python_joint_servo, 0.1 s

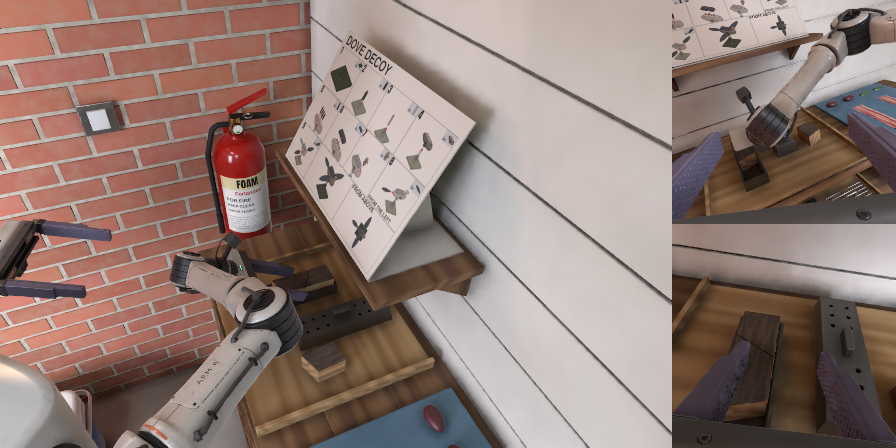R joints 90 12 -111 79 -139 97 120, 641 -197 95, 59 -61 -53, -72 -69 -1, 70. L joints 16 36 6 136 -85 67 -23, 397 90 296, 37 -91 -17, -93 -37 -4, 128. Torso joints 360. Camera -29 -520 901, 72 24 -64, 33 -94 2
right.servo_j([1.565, 0.215, -1.934, 1.382, -2.421, 1.686, 2.095])
right.gripper.move(0.070)
left.servo_j([0.274, 0.631, 0.103, 2.374, -1.492, 1.176, -0.398])
left.gripper.move(0.128)
torso.move(0.360)

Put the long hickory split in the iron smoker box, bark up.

right.servo_j([1.602, 0.388, -1.949, 1.652, -2.411, 1.721, 2.155])
left.servo_j([0.271, 0.630, 0.104, 2.375, -1.492, 1.176, -0.400])
torso.move(0.361)
